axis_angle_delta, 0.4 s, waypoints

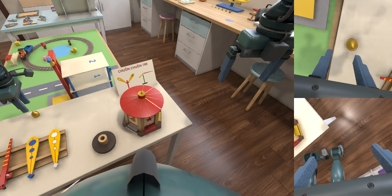R 419 -278 1013, 0 1 -100, 0 -100 -1, 110. L 506 515 799, -1 0 -100, -91 -42 1, 42. Base. Camera 109 -1 1261, 68 -1 -73, -2 -100 0

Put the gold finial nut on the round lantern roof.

right position: 0.0 0.0 0.0
left position: -0.7 -1.5 -1.4; rotation: 0.77 -0.63 0.08 0.1
base: 0.0 0.0 0.0
